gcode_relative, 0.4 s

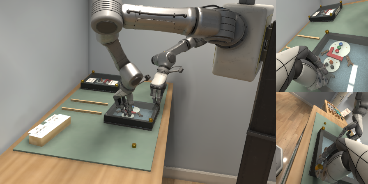R 408 -44 67, 0 1 -100, -1 100 1, 9, tips 17 39 134, 26 66 135, 7 61 134, -11 47 60. L 466 173 70, -21 -14 -97, -92 35 15, 5, tips 17 -40 135, 26 -61 136, 7 -61 135, -11 -43 71. Base. Camera -134 1256 635, 43 -83 -35, -88 -48 6

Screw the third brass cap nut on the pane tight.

T1 G91 G1 X-0.4 Y-0.2 Z5.6 A-0.5 B0.2 C18.9 S10.4
T1 M100 (thumb) 0.0 -17.0 5.0
T1 M100 (index) 2.0 12.0 3.1
T1 M100 (middle) 0.0 5.9 1.1
T2 G91 G1 X0.0 Y0.0 Z0.0 A0.0 B0.0 C0.0 S16.0
